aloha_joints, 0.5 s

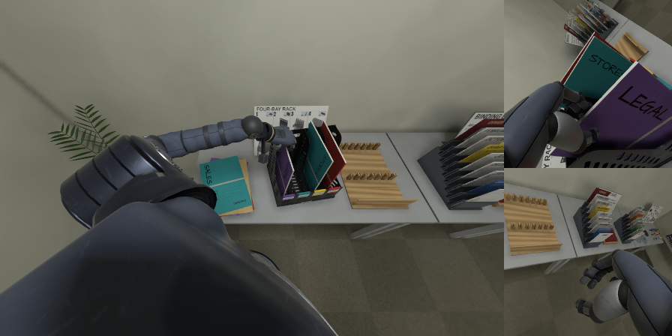R joints 79 76 -62 110 74 -82 35, 513 -382 1310, -9 0 -100, 99 -5 -9, 22, tips 15 28 124, 23 65 125, 6 65 125, -10 40 66, -22 39 60. L joints 11 53 -25 115 42 -47 -7, 517 252 1078, 32 8 -95, -73 66 -19, 14, tips 15 -33 124, 23 -61 125, 6 -61 125, -10 -40 64, -22 -40 57. Torso joints 927. Base. Head 43 57. Camera 101 47 1625, 39 37 -84, 68 -73 0
[0.187, 0.920, -0.443, 2.011, 0.737, -0.813, -0.128, 0.14, 0.015, -0.033, 0.124, 0.023, -0.061, 0.125, 0.006, -0.061, 0.125, -0.010, -0.040, 0.064, -0.022, -0.040, 0.057, 1.382, 1.318, -1.077, 1.915, 1.299, -1.428, 0.618, 0.23, 0.015, 0.028, 0.124, 0.023, 0.065, 0.125, 0.006, 0.065, 0.125, -0.010, 0.040, 0.066, -0.022, 0.039, 0.060, 0.927, 0.000, 0.000, 0.000, 0.750, 1.002]

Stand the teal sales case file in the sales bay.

[0.278, 0.981, -0.412, 2.086, 0.846, -0.920, -0.112, 0.44, 0.015, -0.017, 0.124, 0.023, -0.076, 0.125, 0.006, -0.075, 0.125, -0.010, -0.040, 0.066, -0.021, -0.039, 0.059, 1.382, 1.317, -1.077, 1.915, 1.299, -1.428, 0.618, 0.23, 0.015, 0.028, 0.124, 0.023, 0.065, 0.125, 0.006, 0.065, 0.125, -0.010, 0.040, 0.066, -0.021, 0.039, 0.059, 0.927, 0.000, 0.000, 0.000, 0.749, 1.002]
